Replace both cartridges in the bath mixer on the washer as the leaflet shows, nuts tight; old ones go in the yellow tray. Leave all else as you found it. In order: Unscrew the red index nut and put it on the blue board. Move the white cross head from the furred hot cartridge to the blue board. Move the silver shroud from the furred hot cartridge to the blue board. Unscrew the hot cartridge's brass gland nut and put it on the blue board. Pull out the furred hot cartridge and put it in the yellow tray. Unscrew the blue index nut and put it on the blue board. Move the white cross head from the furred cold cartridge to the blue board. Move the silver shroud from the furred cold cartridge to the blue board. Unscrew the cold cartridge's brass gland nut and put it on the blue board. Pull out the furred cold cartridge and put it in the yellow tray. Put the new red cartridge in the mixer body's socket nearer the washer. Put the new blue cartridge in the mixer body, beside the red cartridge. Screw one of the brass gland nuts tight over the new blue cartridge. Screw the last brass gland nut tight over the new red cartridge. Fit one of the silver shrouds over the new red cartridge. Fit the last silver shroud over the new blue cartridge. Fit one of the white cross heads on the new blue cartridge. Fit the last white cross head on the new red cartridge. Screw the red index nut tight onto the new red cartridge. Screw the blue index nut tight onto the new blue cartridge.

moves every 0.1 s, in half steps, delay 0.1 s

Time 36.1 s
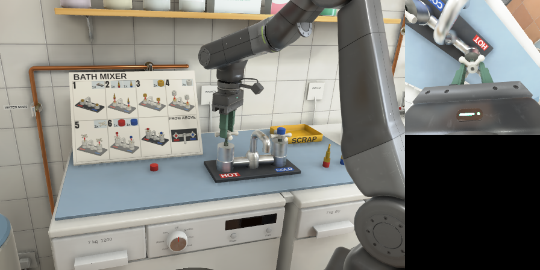C521 R520583473500600500450500413032e561484400

R466472482500542500500
R440496470500554500500
R421520463500562500500
R414536461500568500500
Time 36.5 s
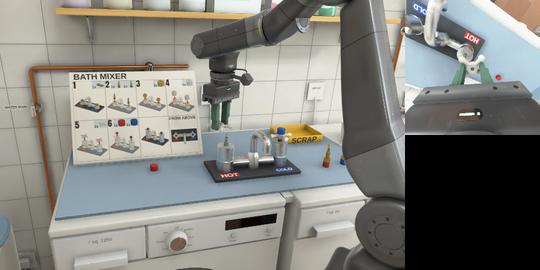C521 R510580468501600500425500434032e556485398

R415544461499574502500
R419548462501576502500
R419550462501576502500
R421552463499576502500
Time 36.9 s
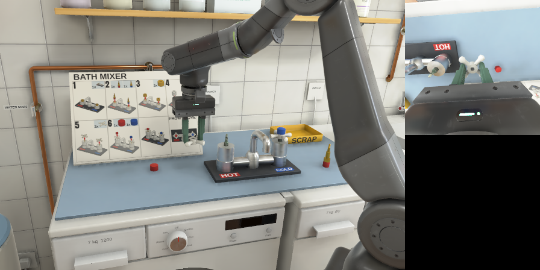C521 R491590460501600500401501485032e544490399

R423554463499576502500
R425556464500572500500
R430558467500566500500
R443556473501560502500
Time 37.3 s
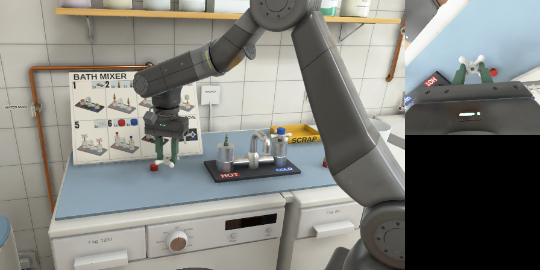C521 R473603452501600500408501540032e531498399

R458548480501550502500
R478540490499530502500
R495532496
R502518499500502500500
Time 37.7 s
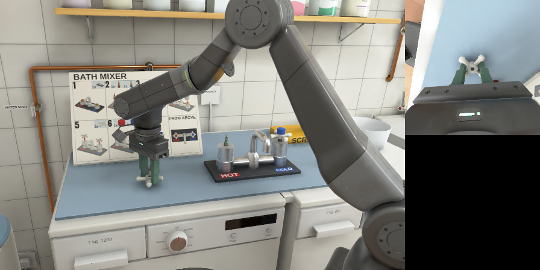C521 R465614449500600500425500566032e524503400

hold
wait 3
R502500501
hold
hold
